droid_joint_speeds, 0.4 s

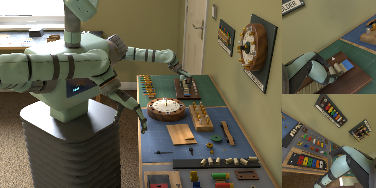R joints 118 76 -90 127 -125 78 -130, 468 -148 276, 1 0 -100, 99 17 1, 81, tips 13 -10 103, 18 89 104, 3 90 105. L joints -45 47 48 98 101 -56 15, 193 652 37, 19 -24 -95, -79 -61 0, 10, tips 14 -22 104, 14 -51 105, 5 -37 55. Torso joints 223. Base. Camera 1002 -752 753, -57 70 -42, 78 63 -1

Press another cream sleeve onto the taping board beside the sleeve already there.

[0.00, 0.00, 0.00, 0.00, 0.00, 0.00, 0.00, 0.00, 0.000, 0.000, 0.000, 0.000, 0.000, 0.000, 0.000, 0.000, 0.000, -0.01, 0.00, 0.00, 0.01, 0.00, 0.00, 0.00, 0.87, 0.000, 0.017, 0.003, -0.001, -0.014, 0.003, 0.000, 0.000, 0.000, 0.000, 0.000, 0.000, 0.000]
